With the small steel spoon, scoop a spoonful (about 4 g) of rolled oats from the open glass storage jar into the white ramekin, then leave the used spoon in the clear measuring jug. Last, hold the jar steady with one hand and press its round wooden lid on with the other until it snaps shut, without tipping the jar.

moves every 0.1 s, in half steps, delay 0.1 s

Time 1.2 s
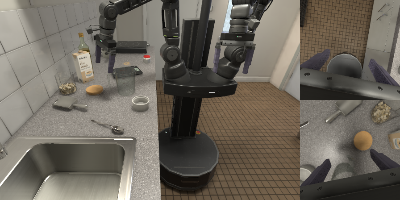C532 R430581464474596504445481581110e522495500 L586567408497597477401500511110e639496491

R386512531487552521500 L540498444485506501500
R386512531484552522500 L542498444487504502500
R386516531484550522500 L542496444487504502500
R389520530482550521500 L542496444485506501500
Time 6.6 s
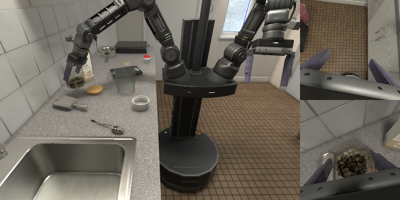C532 R399593461451586510520500598098e497502497 L603566385492591459402500519110e645497489

R602492442501504498500
R604498442
R602502442498502499500
R602506442498504499500e525490494
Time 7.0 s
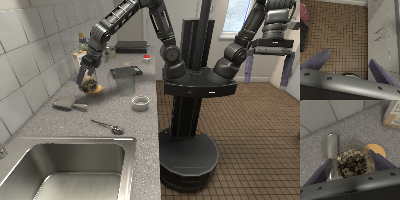C532 R419593449451586511522500597098e505499497 L603566385492591459402500519110e645497489

R599514443e511496491
R596524448501502498500e496502492
R586536453500502500500
R570544462
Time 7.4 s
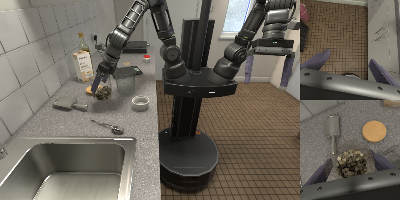C532 R439599438451586513525500597098e504499495 L603567385492591459402500519110e645497489

R547546474499502497500
R528542486
R512530496
R506518500
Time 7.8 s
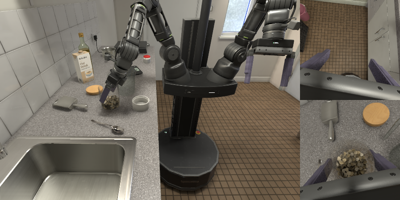C532 R445609433452587513526500597098e496503493 L603566385492591459402500519110e645497489

R503508503
R501502503
R501500503
hold
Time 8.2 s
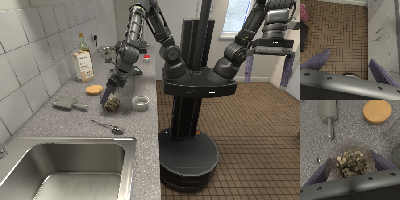C532 R446610433452587513526500597098e495504492 L603566385492591459402500519110e645497489

hold
R501496503
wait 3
R502498501500500500511
hold
hold
